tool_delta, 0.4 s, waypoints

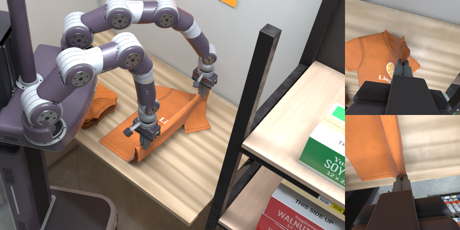R 25 1407 1156, 0 100 -1, 79 0 -61, 6. L 257 1408 1458, 4 100 5, 79 0 -61, 6. Base. Camera 1519, 7 73 68, 100 -9 0

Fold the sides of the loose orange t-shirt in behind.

R501470470500500500502 L503470470500500500502 B500500500
